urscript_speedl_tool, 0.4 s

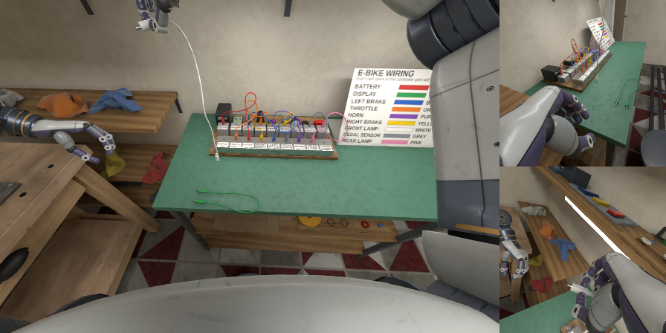R -171 86 373, -30 95 -1, -61 -18 77, 1, tips 19 35 106, 19 57 107, 7 45 63, -10 44 56, -22 42 51. L -426 358 320, 46 83 -31, -73 15 -67, 24, tips 15 -28 124, 21 -66 125, 4 -66 125, -12 -67 122, -27 -69 109. Base. Camera 537, 0 79 61, 100 0 0

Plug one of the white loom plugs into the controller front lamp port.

speedl(in_tool([-0.163, -0.228, -0.076, -0.09, -0.18, -0.07]), a=5) # right
rq_move(254) # right
set_thumb([0.002, 0.016, -0.012]) # right
set_index([0.003, -0.016, -0.012]) # right
set_middle([0.000, 0.000, 0.000]) # right
set_ring([0.000, 0.000, 0.000]) # right
set_little([0.000, 0.000, 0.000]) # right
speedl(in_tool([0.000, 0.000, 0.000, 0.00, 0.00, 0.00]), a=5) # left
rq_move(193) # left
set_thumb([0.000, 0.000, 0.000]) # left
set_index([0.000, 0.000, 0.000]) # left
set_middle([0.000, 0.000, 0.000]) # left
set_ring([0.000, 0.000, 0.000]) # left
set_little([0.000, 0.000, 0.000]) # left
set_base([0.000, 0.000, 0.000])
